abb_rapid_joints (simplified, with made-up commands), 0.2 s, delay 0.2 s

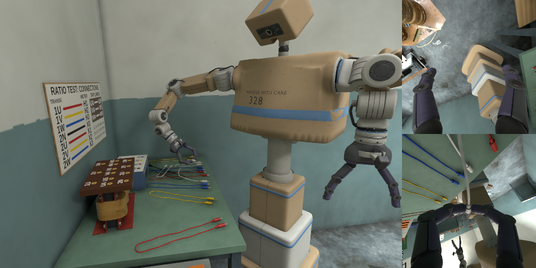R joints 66 80 -107 93 -61 38 -78, 147 -389 129, -32 65 -69, -93 -7 36, 7, tips 0 -13 130, 0 11 131. L joints 120 56 -128 141 -69 1 -72, 251 330 236, 0 0 -100, 47 -88 0, 126, tips 0 75 146, 0 -74 147. Torso joints 584. Base. Camera 880 400 531, -69 -69 -23, -70 71 -3
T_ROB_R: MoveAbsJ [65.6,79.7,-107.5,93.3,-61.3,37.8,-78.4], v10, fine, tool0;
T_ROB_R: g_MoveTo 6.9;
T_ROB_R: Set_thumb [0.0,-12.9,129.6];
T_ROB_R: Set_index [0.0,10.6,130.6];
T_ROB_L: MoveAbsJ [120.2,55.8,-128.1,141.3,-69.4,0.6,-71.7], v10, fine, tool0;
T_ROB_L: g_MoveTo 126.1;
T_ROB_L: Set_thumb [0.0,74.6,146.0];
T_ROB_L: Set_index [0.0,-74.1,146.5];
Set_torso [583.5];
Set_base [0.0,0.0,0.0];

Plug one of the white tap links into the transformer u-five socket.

T_ROB_R: MoveAbsJ [67.1,84.3,-101.3,94.8,-62.0,44.1,-52.4], v150, fine, tool0;
T_ROB_R: g_MoveTo 0.0;
T_ROB_R: Set_thumb [0.0,-5.0,124.7];
T_ROB_R: Set_index [0.0,-2.5,122.7];
Set_base [0.1,-0.1,0.0];
